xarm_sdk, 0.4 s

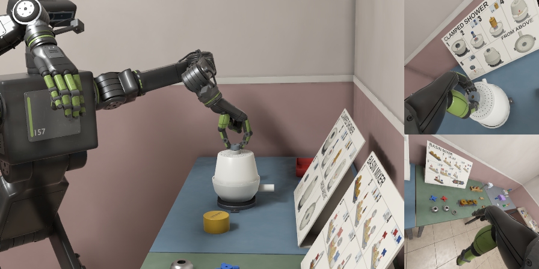R 520 -159 375, 0 0 -100, 100 0 0, 96, tips 15 -12 123, 21 106 124, 4 106 125, -13 107 122, -28 104 102. L 434 397 182, 0 0 -100, -56 -83 0, 21, tips 15 -30 124, 25 -65 125, 6 -66 125, -10 -43 56, -22 -42 51. Base. Camera 1690 -722 586, -76 61 -22, 63 78 -4
right.set_servo_cartesian([520.1, -158.7, 374.8, -179.8, 0.1, 90.0])
right.set_gripper_position(850)
right.move_thumb(15.0, -12.0, 123.1)
right.move_index(21.1, 105.6, 124.2)
right.move_middle(4.0, 106.3, 125.3)
right.move_ring(-12.5, 106.7, 121.6)
right.move_little(-28.1, 104.4, 102.2)
left.set_servo_cartesian([433.7, 396.9, 182.1, 179.8, 0.0, -33.7])
left.set_gripper_position(185)
left.move_thumb(15.4, -29.6, 123.7)
left.move_index(24.7, -65.0, 125.0)
left.move_middle(6.5, -66.1, 125.0)
left.move_ring(-9.8, -42.8, 55.5)
left.move_little(-21.9, -42.1, 50.6)
base.move(0.0, 0.0, 0.0)

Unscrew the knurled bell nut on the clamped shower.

right.set_servo_cartesian([520.2, -158.8, 374.8, -179.9, 0.0, 90.0])
left.set_servo_cartesian([433.1, 398.0, 182.9, 180.0, 0.5, 21.1])
left.set_gripper_position(54)
left.move_thumb(17.5, -55.4, 113.7)
left.move_index(22.1, -52.1, 120.9)
left.move_middle(5.9, -53.1, 119.3)
left.move_ring(-9.9, -42.6, 55.8)
left.move_little(-21.3, -41.7, 51.3)
base.move(-0.1, 0.0, 0.0)
